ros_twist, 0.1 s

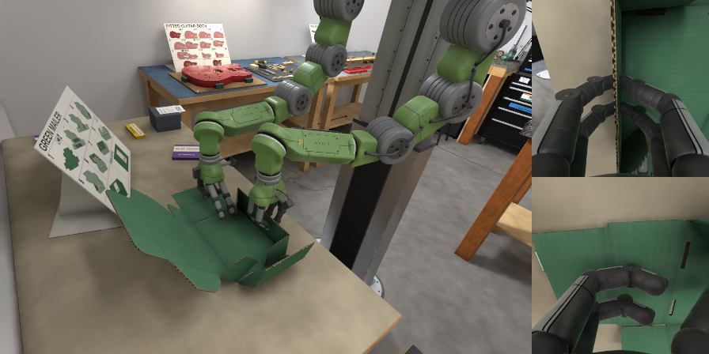R 519 -184 4, 0 0 -100, -1 100 0, 61, tips 18 26 95, 18 103 128, -18 105 127, -18 22 98. L 460 28 48, -5 0 -100, 100 -1 -5, 0, tips 19 3 145, 18 -9 146, -18 -8 145, -18 4 145. Base. Camera 869 490 611, -54 -63 -56, -80 59 9

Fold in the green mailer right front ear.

right_twist: {linear: {x: -0.079, y: 0.062, z: 0.002}, angular: {x: 0.00, y: 0.00, z: 0.00}}
right_gripper: {position: 0.064}
right_thumb: {thumb_x: 0.000, thumb_y: 0.000, thumb_z: 0.000}
right_index: {index_x: 0.000, index_y: 0.000, index_z: 0.000}
right_middle: {middle_x: 0.000, middle_y: 0.000, middle_z: 0.000}
right_ring: {ring_x: 0.000, ring_y: 0.000, ring_z: 0.000}
left_twist: {linear: {x: -0.002, y: 0.003, z: 0.001}, angular: {x: 0.00, y: 0.00, z: 0.00}}
left_gripper: {position: 0.000}
left_thumb: {thumb_x: 0.000, thumb_y: 0.000, thumb_z: 0.000}
left_index: {index_x: 0.000, index_y: 0.000, index_z: 0.000}
left_middle: {middle_x: 0.000, middle_y: 0.000, middle_z: 0.000}
left_ring: {ring_x: 0.000, ring_y: 0.000, ring_z: 0.000}
cmd_vel: {linear: {x: 0.000, y: 0.000}, angular: {z: 0.00}}
